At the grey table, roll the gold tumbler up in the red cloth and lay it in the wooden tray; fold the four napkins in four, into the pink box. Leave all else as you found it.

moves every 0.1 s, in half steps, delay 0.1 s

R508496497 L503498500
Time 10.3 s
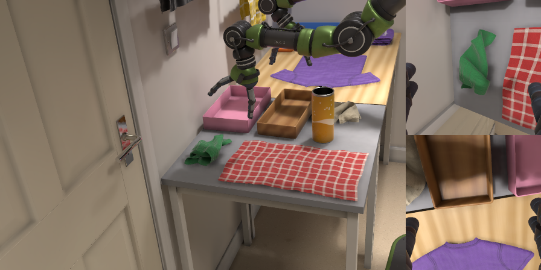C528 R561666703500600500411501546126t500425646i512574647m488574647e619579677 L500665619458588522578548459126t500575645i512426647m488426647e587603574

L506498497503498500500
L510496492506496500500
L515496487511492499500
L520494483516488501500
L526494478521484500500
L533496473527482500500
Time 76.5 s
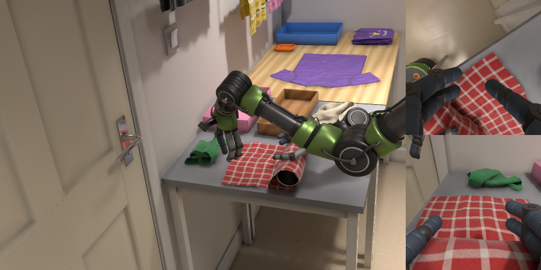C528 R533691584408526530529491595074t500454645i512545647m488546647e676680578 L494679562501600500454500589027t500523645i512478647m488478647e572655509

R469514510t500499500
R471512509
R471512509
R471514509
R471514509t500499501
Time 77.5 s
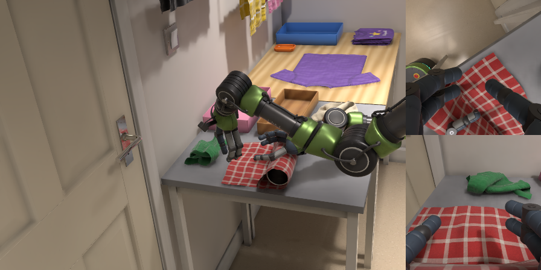C528 R519693589408527530529491595075t500453646i512545647m488546647e662678579 L494679562501600500454500589027t500523645i512478647m488478647e572655509

R493508502
Rt500501499
hold
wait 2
R506498497
R508488497
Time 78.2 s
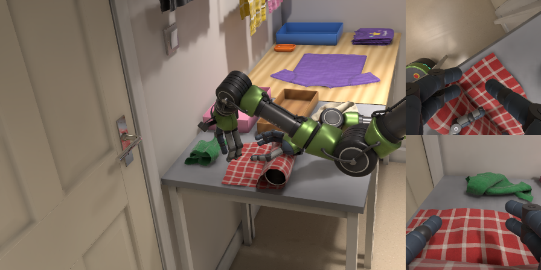C528 R517694589409527531529489595074t500454645i512545647m488546647e659677580 L494679562501600500454501589027t500523645i512478647m488478647e572655509

R517478494
R525470490
R536472487
R545478484
R547488484
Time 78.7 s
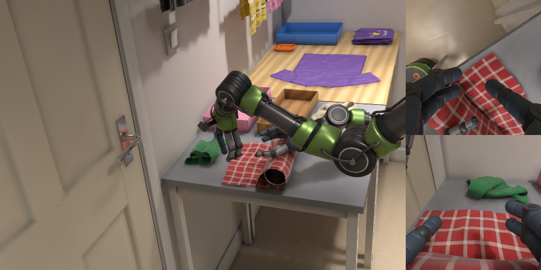C528 R522689588408526530529489595074t500454645i512545647m488546647e663678579 L493679562501600500454501589027t500523645i512478647m488478647e572655509

R547496484
R539504487
R531508490
R518506495
hold
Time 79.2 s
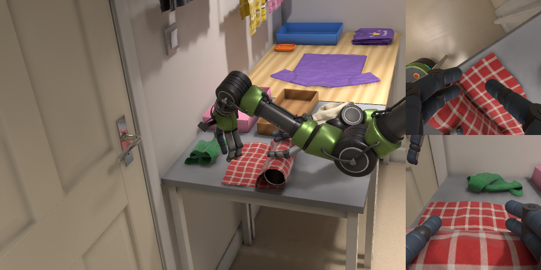C528 R530689585408526531529489595074t500454645i512545647m488546647e672679578 L494679562501600500454501589027t500523645i512478647m488478647e572655509

hold
hold
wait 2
R503502500
R504508498
R506512497
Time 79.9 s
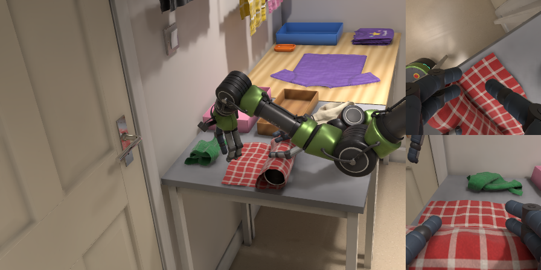C528 R531690585408525531529489595074t500454645i512545647m488546647e673679578 L493679562501600500454501589027t500523645i512478647m488478647e572655509

R506514497t500500501
R503512500
R496512502
R487512505t500499500
R479512508m500499500
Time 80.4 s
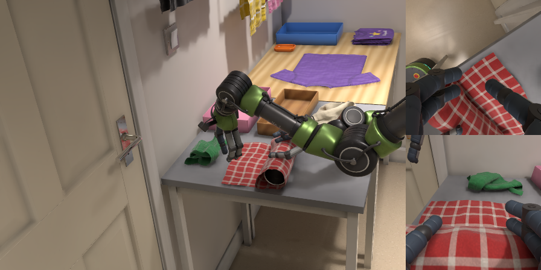C528 R530690585408525530529490595074t500454646i512545647m488546647e673679578 L494679562501600500454500589027t500523645i512478647m488478647e572655509

R474512511501502499500
R471514511m500498500
R471514511t500499500
R471514511t500499500
R472514510
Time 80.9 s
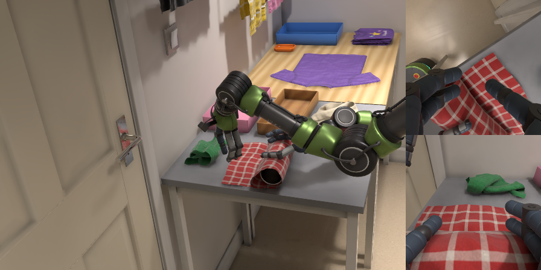C528 R524690587408525531530491595074t500454646i512545647m488546647e667679579 L494679562501600500454501589027t500523645i512478647m488478647e572655509

R472514510501502499500
R472514510
R471514511
R471514511t500498500
R469514510
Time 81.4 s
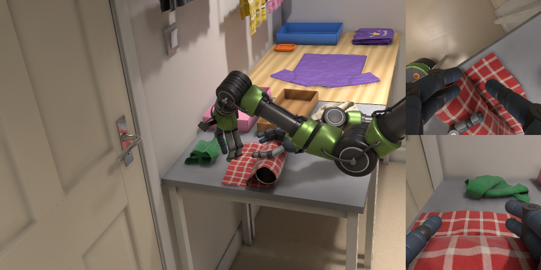C528 R518691589409526532530491595074t500454646i512545647m488545647e660677580 L494679562501600500454501589027t500523645i512478647m488478647e572655509

R471514509504502501500
R472512510t500499500
R472512510
R471514509
R471514509
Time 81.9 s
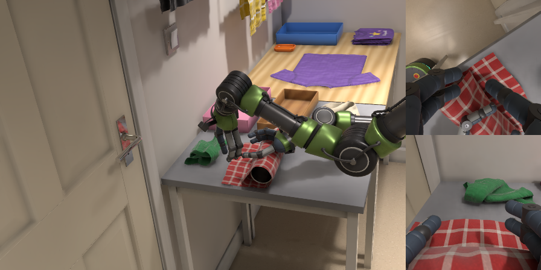C528 R511692592409526532531491595075t500453646i512545647m488545647e653676581 L494679562501600500454501589027t500523645i512478647m488478647e572655509

R471512509504502501500
R476512508t500500499
R480510507
R489510503t500501500m500501500
R494508500
